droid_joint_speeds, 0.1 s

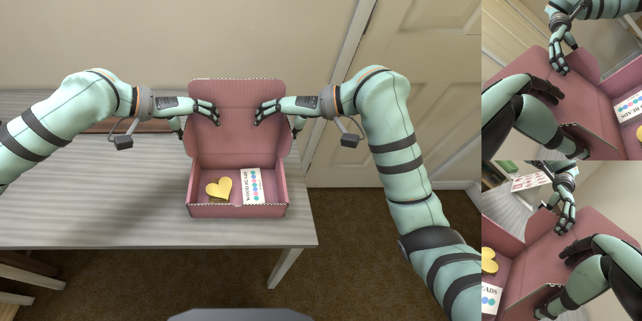R joints 45 26 -7 105 102 -97 2, 516 -76 982, 13 36 -92, 29 87 39, 70, tips 11 -3 105, 18 80 105, 4 79 106. L joints 55 56 -36 107 109 -56 -8, 514 88 982, 14 -37 -92, -31 87 -39, 69, tips 11 3 105, 18 -79 106, 3 -79 105. Torso joints 218. Base. Head 0 43. Camera 157 0 1333, 61 0 -79, 0 -100 0

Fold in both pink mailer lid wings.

[0.00, 0.04, 0.11, -0.12, 0.30, -0.10, -0.73, 0.15, 0.000, 0.000, 0.000, 0.000, 0.000, 0.000, 0.000, 0.011, 0.000, -0.07, -0.01, 0.16, -0.12, 0.38, -0.25, -0.86, 0.27, 0.000, 0.022, -0.007, 0.000, -0.014, -0.008, 0.000, 0.000, 0.000, 0.000, 0.000, 0.000, 0.00, 0.00, 0.00]
